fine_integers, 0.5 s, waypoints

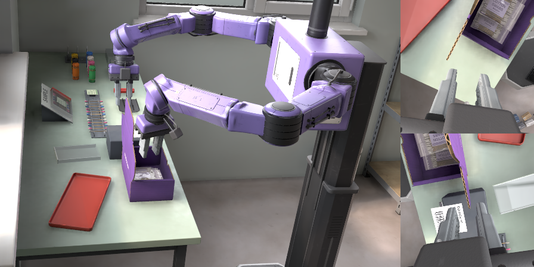R 613 -151 218, -1 26 -97, 100 6 0, 26. L 559 177 218, 5 -23 -97, -93 -37 4, 29. Base. Camera 754 1572 1011, -21 -86 -46, -98 18 11
61255,-15119,21768,-20196,-21377,-2678,2561,55900,17743,21786,24592,-16647,2590,2929,0,0,0

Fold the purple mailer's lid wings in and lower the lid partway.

61250,-15118,21768,-20189,-21374,-2677,2561,59266,17730,21620,21495,-20122,2814,2629,-3,0,-1
